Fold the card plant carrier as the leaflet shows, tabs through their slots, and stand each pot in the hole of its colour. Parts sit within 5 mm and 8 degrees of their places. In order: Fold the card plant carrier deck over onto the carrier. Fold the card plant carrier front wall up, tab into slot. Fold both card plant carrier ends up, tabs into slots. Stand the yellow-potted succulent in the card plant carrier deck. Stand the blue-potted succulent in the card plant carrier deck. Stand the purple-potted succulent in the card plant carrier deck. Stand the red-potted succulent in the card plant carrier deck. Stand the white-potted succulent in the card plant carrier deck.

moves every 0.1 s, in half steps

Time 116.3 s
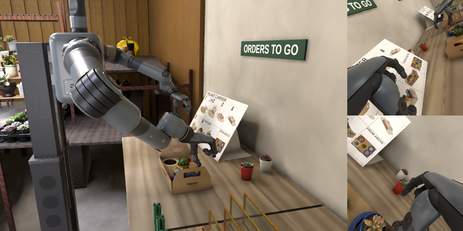C516 R534610473528596503588473538038t517509623i527583625m506544575r487541566e457532392 L514600595518595476428530563039t517491616i527416617m506457574r487460567e414518638

R546498503523526511500
R546498503523526511500
R545498501522526509500e517514512
R545498501524526509500
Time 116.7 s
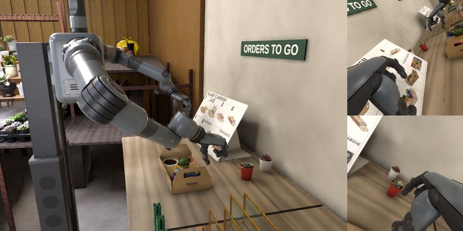C516 R543610474522596516596476516038t517509623i527583625m506544575r487541566e461536395 L514600595518595476428530563039t517491616i527416617m506457574r487460567e414518638

R545498501524526509500
R543498502522524509500
R545500501523524511500
R545500501523526511500
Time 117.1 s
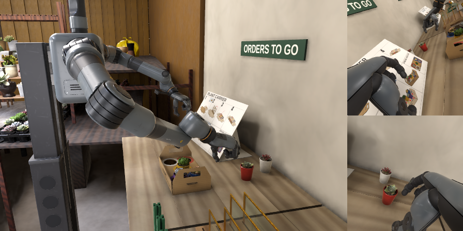C516 R553609474519594529598483493038t517509623i527583625m506544575r487541566e464540398 L514600595518595476428530563039t517491616i527416617m506457574r487460567e414518638

R544500504522526509500
R546500503522526509500
R543502502524526509500
R543502502524526509500e517516523
